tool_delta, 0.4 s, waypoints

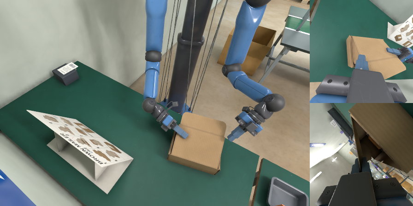R 180 709 381, 77 28 -57, 10 84 54, 10. L 377 659 346, -59 73 -34, -77 -39 50, 0. Base. Camera 841, 4 78 63, 100 -5 0

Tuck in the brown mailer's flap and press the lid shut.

R500500501500500500497 L502591514512495498500 B500500500
